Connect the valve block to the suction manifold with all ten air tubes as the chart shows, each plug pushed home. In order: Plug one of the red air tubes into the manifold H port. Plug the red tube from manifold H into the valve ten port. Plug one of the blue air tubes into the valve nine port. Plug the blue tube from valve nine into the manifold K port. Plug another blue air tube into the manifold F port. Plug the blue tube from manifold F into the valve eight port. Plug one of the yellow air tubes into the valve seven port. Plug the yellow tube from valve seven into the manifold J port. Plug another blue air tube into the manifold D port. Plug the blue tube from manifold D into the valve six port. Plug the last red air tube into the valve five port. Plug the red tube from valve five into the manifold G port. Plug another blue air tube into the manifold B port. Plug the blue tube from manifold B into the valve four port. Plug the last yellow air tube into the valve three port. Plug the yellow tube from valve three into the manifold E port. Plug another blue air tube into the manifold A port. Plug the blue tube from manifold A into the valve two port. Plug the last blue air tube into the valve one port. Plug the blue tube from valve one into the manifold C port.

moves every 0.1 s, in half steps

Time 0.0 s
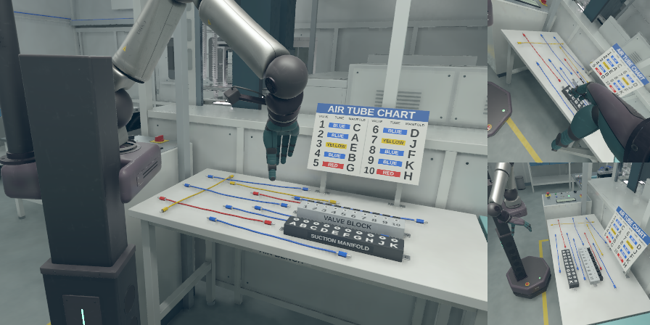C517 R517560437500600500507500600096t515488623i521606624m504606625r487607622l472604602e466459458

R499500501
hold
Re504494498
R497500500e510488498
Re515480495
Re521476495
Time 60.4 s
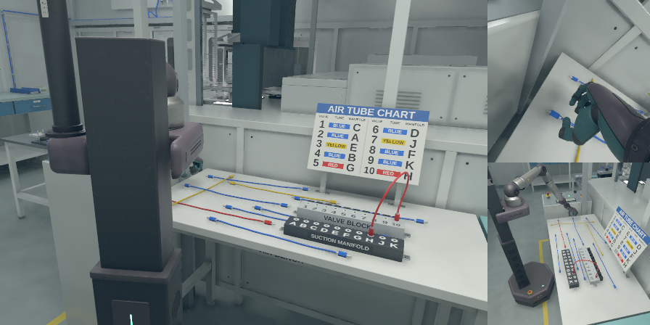C517 R443626607494600503550500586014t517526607i517568608m506543574r490540566l479539559e416499539

hold
hold
hold
R497514497
R494530498500502500500
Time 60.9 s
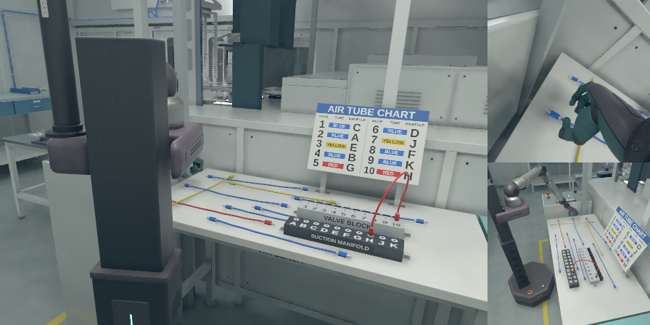C517 R443627607494600503550500586014t517526607i517568608m506543574r490540566l479539559e417499539

R493550499
R493560499500504500500
R496556499
R497544497
R501528499
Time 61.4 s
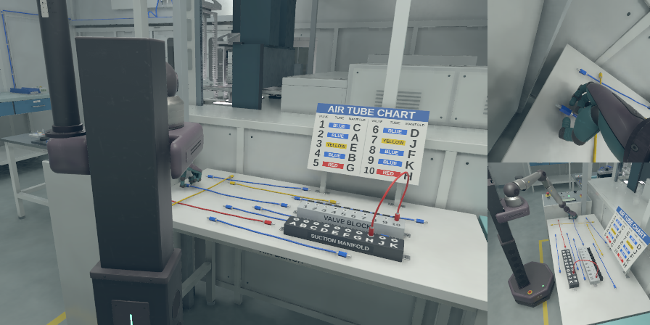C517 R441639607494600503552500585014t517526607i517568608m506543574r490540566l479539559e413511539

R503516500
hold
R501502499
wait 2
R503498497t500505500i500495500
hold
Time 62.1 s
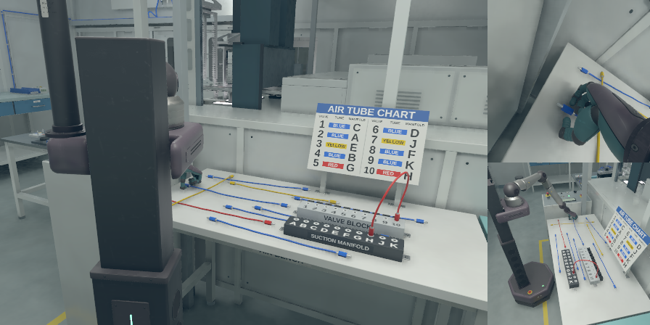C517 R441640607494600503552500585013t517527606i517567607m506543574r490540566l479539559e413513539

hold
R501498499i500495500
Rt500501500
R499498499t500502500i500495500
R500498497t500503500i500495500
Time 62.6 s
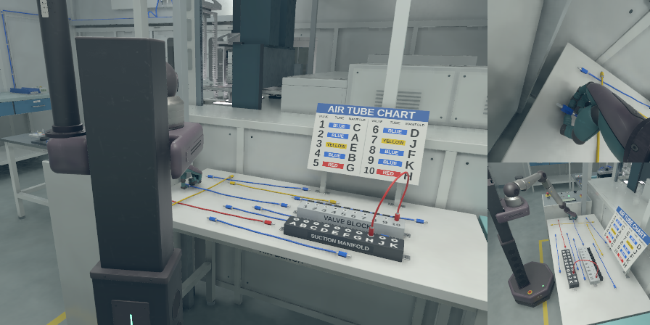C517 R441640607494600503552500585005t517532607i518561608m506543574r490540566l479539559e413513539

Ri501495500
R503494497t501503498i501496498m500501499
R503490497t502513493i503488492m500500498r500500497l500500498
R504478498t503521486i504481485m501500497
R503466497t503523485i503480485m501500497r500500497l501500497
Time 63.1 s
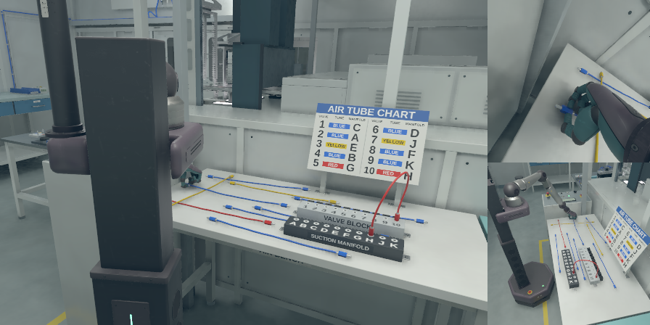C517 R441639607494600503552500585000t518535605i521557606m506543572r490540564l479540558e413512539

R503460497t503523486i502479486m500500497r500500497
R501464499i504479486m500500497r500500497l501501498
R501476499t503521488m500500497r500500497l500500498
Rt504521487m500500497r500500497l500500498
hold
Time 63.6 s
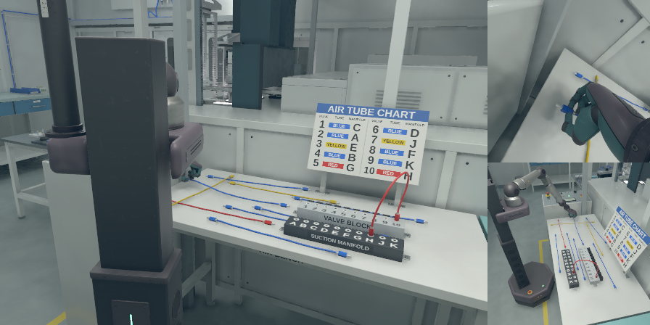C517 R441633607494600503552500585000t517536605i519557607m507543568r490540560l479540554e413506538

Rm500500497r500501497l500501498
hold
R503496497
R507490495m500501498r500501499l500501499
R514480493500502500500
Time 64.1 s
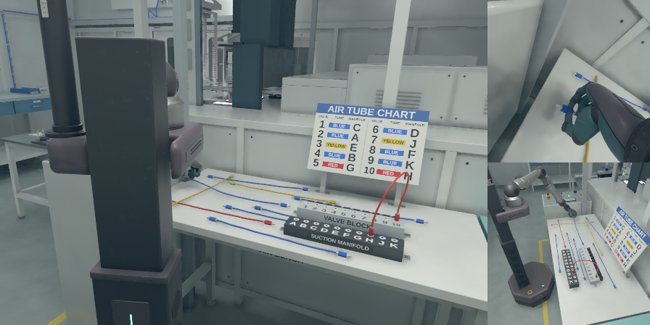C517 R441632607494600503552500585000t517536605i519557607m506544564r490541557l478541552e413505538

R525464490500504500500
R536446486500506500500m500501499r500501499l500500499
R551424478499510499500
R564408473499512499500
R579392468499514499500r499501499
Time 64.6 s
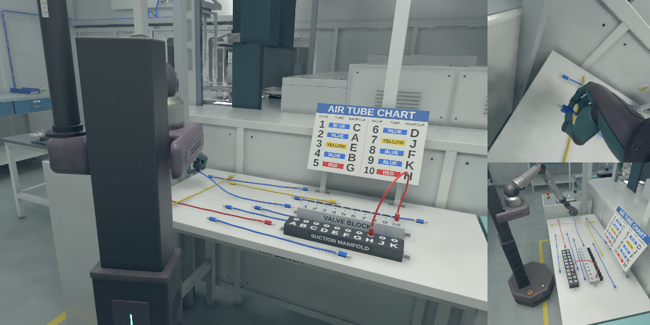C517 R449620604495600503556500583000t517536605i519557607m506545562r490542556l478542551e417493537

R590384465499514499500
R598382461499516499500
R602384460499516499500
R604388458499516499500
R607390458497514497500
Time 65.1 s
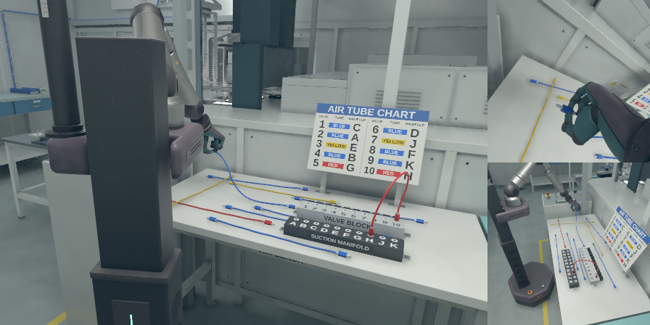C517 R470596596497600503566500576000t517536605i519557607m506545562r490543556l478542551e426471531

R608394457497514497500
R612396455499516499500
R615400455499516499500
R619404453499516499500
R622408453499514499500
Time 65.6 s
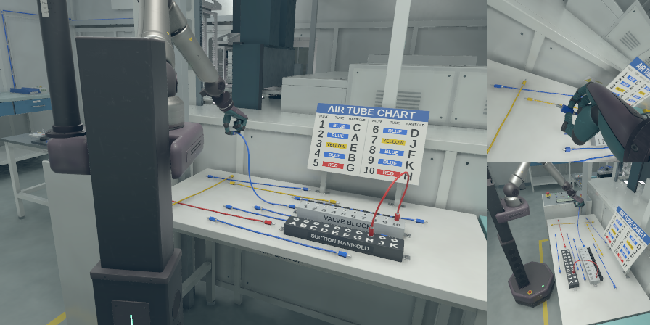C517 R494574587498600502574500568000t517536605i519557607m506545562r490543556l478542551e435457522

R622410453499514499500
R623412451499514499500
R625416453497514497500
R622422453497514497500
R616428453499512499500
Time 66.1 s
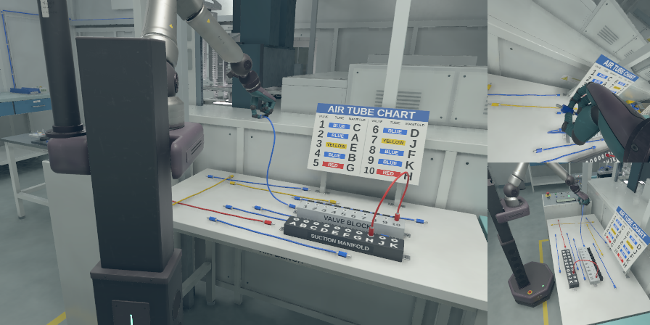C517 R520555577500600501580500560000t517536605i519557607m506545562r490543556l478542551e445449516

R601434458499510499500
R584440465499508499500
R561440474499508499500
R541436483
R522436490
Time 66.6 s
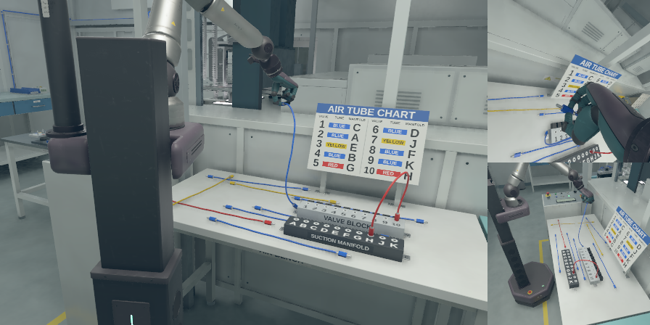C517 R537542571500600500584500554000t517536605i519557607m506545562r490543556l478542551e451446512

R511436494
R503430497
R500422497e481486483
R504414496e482486481
R511416491
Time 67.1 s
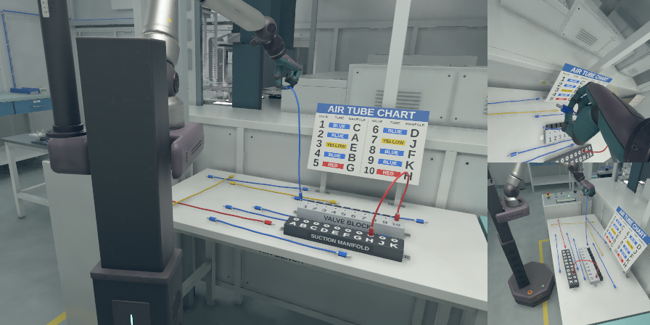C517 R539526570500600500584500554000t517536605i519557607m506545562r490543556l478542551e448443508

R522436484
R533458478
R539480473
R545492470
R546498469
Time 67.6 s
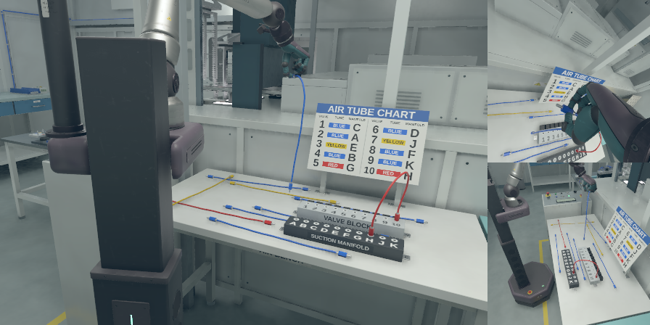C517 R545518566500600500584500554000t517536605i519557607m506545562r490543556l478542551e451441505

R549498469
R549498469
R549500469
R549508469
R550520467
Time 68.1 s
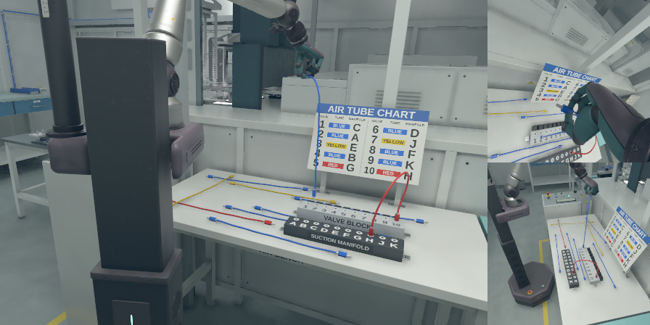C517 R556518560500600500584500554000t517536605i519557607m506545562r490543556l478542551e459442504

R552542466497500497500
R553566464494498495500
R554592463490496494500
R557614460487494491500
R564622455482492487500e565550536
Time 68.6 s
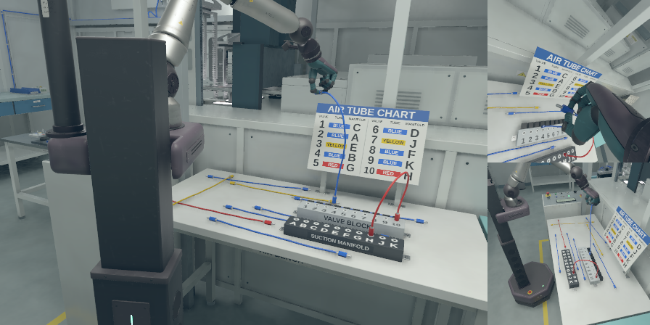C517 R568533553503600494583500556000t517536605i519557607m506545562r490543556l478542551e470447507

R569624452478492483500e566558537
R577618446475490480500e572564534
R583614442472488478500
R590608438472484475500
R593606438469482472500
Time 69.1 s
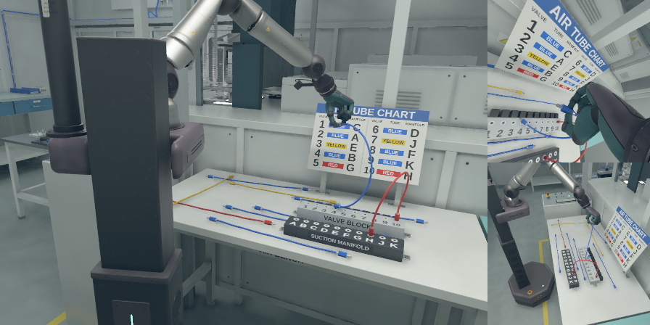C517 R586559541518596477578500562000t517536605i519557607m506545562r490543556l478542551e485460514

R595602437470480471500
R595602437468478469500
R597600436470476468500
R595602437471476466500
R593606440474474466500
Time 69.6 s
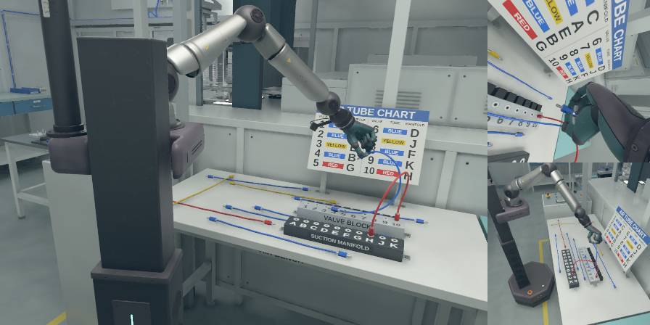C517 R608581527543581461567501574000t517536605i519557607m506545562r490543556l478542551e504478512

R589610445475472465500
R580614448477470466500
R571616456480470469500
R556614464484472473500
R544606472490476478500e545626449
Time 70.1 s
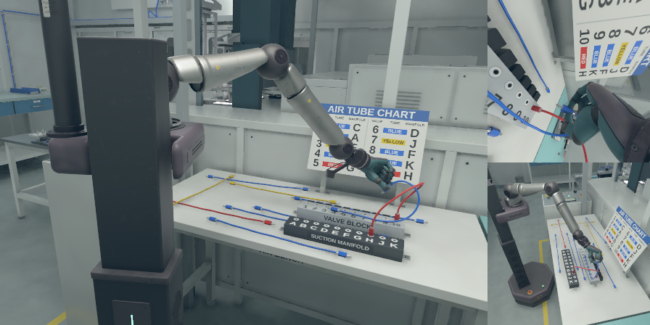C517 R626605516567562459551501586000t517536605i519557607m506545562r490543556l478542551e520505503

R529588483493482483500e530606454
R518568489496488489500e518584465
R508544497498492493500e509560481
R503526497
R500510500
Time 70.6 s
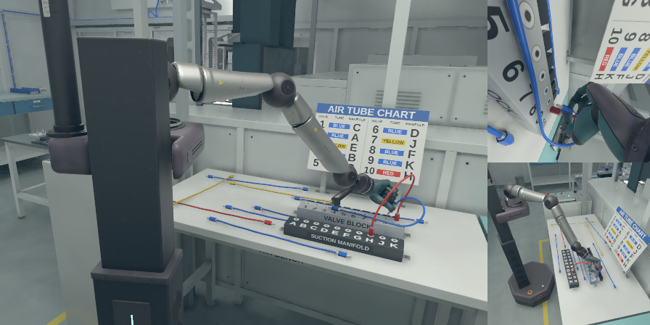C517 R631619514575555464543500590000t517536605i519557607m506545562r490543556l478542551e524522497

hold
hold
hold
hold
hold
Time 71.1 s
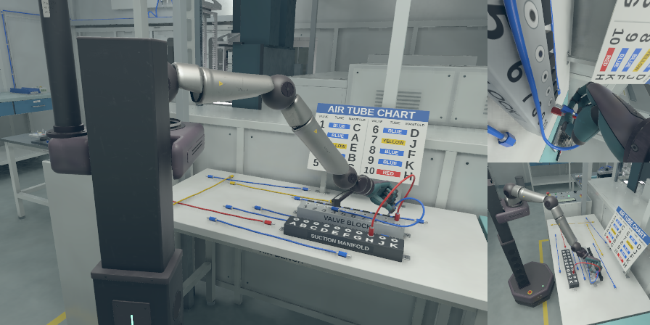C517 R631620514576555464543500590000t517536605i519557607m506545562r490543556l478542551e524523497

hold
R496496499
hold
hold
R496498499
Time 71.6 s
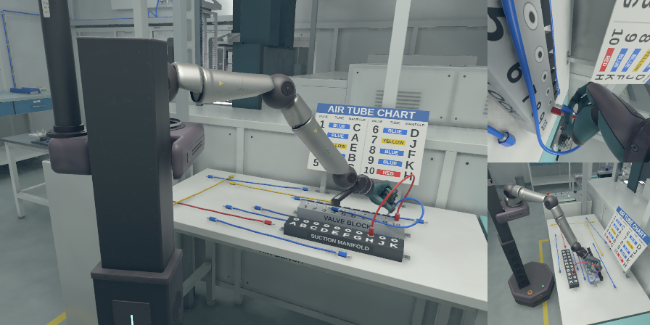C517 R631620514576555464543500590000t517536605i519557607m506545562r490543556l478542551e524522497

Rt505521487
hold
hold
R499498499
hold
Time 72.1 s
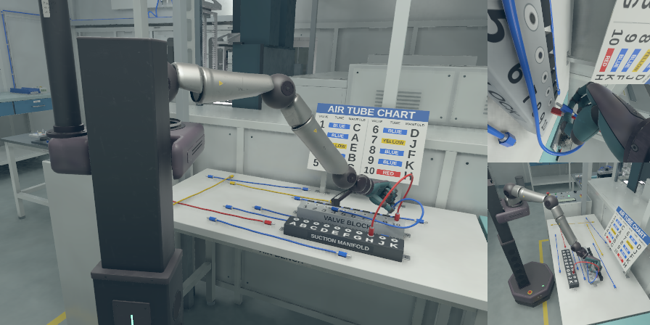C517 R631620514576555464543500590000t519535606i519557607m506545562r490543556l478542551e524522497

R499500499
R498506496
R500512494
R500516494
R498514496500498500500
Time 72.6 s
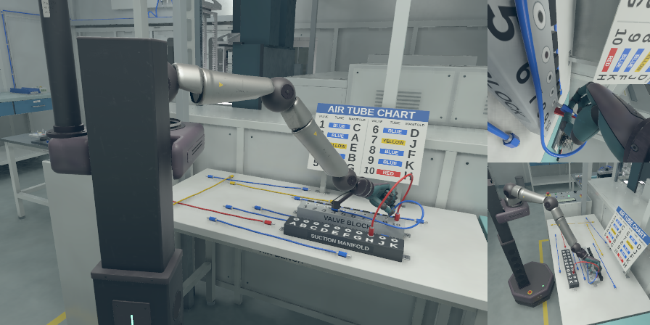C517 R631622514576555464543500590000t519535606i519557607m506545562r490543556l478542551e524524497

R496512499
R494508500
R492510501
R489510501501500501500
R486508501503500508500
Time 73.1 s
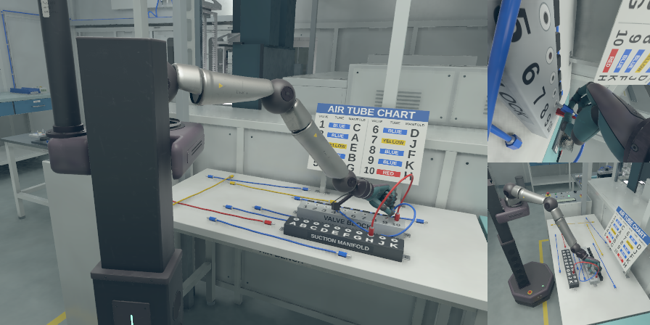C517 R631623514576555465542499591000t518536606i519557607m506545562r490543556l478542551e524526496

R483506501505500512500
R482506503507500517500
R483498504508500515500
R480502504508500518500
R479504506508500518500
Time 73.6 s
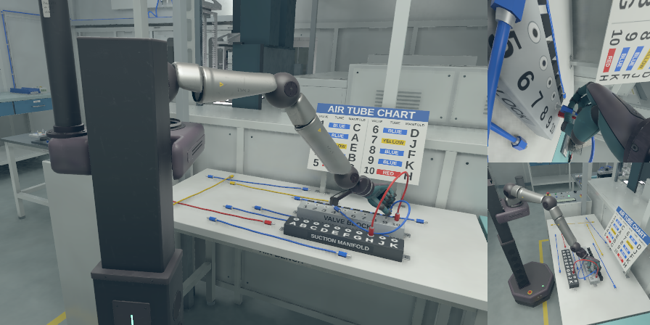C517 R628623515569564468543499591000t518536606i518557608m506545562r490543556l478542551e526521493

R476506506508500518500
R476508506505500515500
R482510503500500506500t504521486i505479483
R487510502496500496500t503524484i506476482
R490510502495500493500
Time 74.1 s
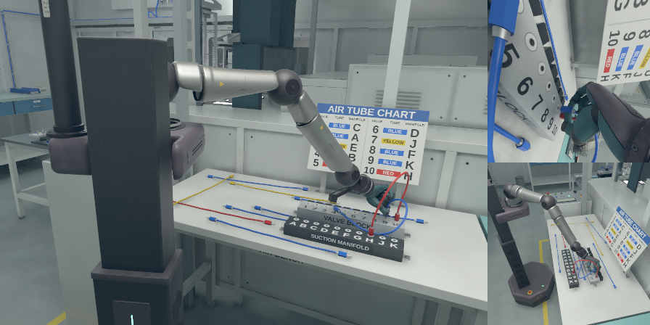C517 R627624515566568469543499590000t518536606i518557608m506545562r490543556l478542551e527519491

hold
hold
hold
hold
hold
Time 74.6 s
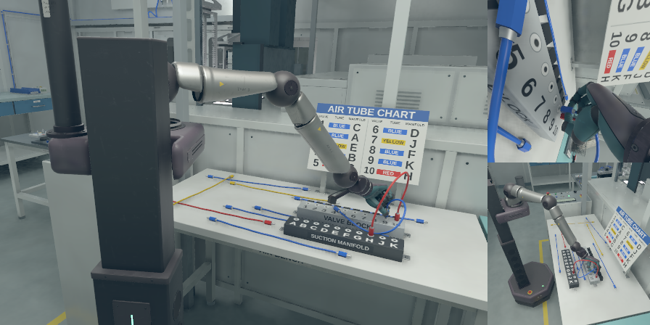C517 R626624515568566468543500590000t518536606i518557609m506545562r490543556l478542551e526520493

R493506499500500497500
R496510499499500492500
R497514497501500490500
R497518497505500494500
R496520496504500498500
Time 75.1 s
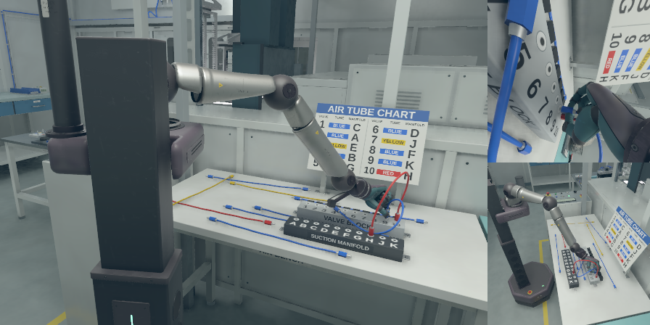C517 R627625516571563469543496590000t516536606i518557608m506545562r490543556l478542551e525523494

R494522498497500500500
R493522499494500495500
R490524499492500488500
R490524496499500486500
R491518495508500488500
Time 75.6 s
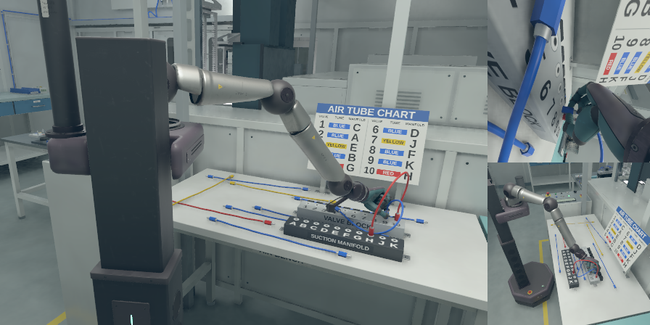C517 R627626516575558469542494590000t515536606i518557608m506545562r490543556l478542551e524526496

R493522493513500498500
R495522493513500506500
R497524495505500510500
R496524496496500507500
R494524498490500505500
